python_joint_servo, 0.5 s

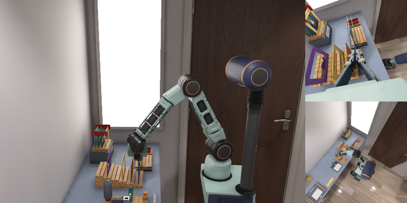R joints -19 22 -4 120 -52 62 -44, 440 -94 146, 5 -73 -68, -100 -8 0, 1. Torso joints 315. Base. Camera 259 1279 850, 8 -96 -27, -100 -8 1
arm.servo_j([-0.339, 0.387, -0.077, 2.090, -0.910, 1.089, -0.763])
arm.gripper.move(0.001)
torso.move(0.315)
base.move(0.000, 0.000, 0.000)

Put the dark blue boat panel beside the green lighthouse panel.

arm.servo_j([-0.297, 0.176, -0.078, 2.004, -0.838, 1.247, -1.031])
arm.gripper.move(0.000)
